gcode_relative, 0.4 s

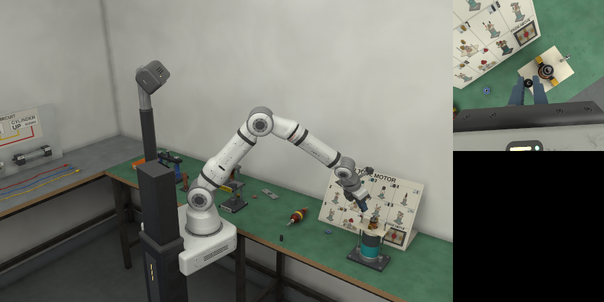R 542 -454 1039, 45 -16 -88, -33 -94 0, 14. Base. Camera -795 -1213 1899, 59 71 -38, 77 -64 -3

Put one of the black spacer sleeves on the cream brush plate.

G91 G1 X0.3 Y-0.1 Z-9.5 A0.0 B0.0 C0.0 S0.0
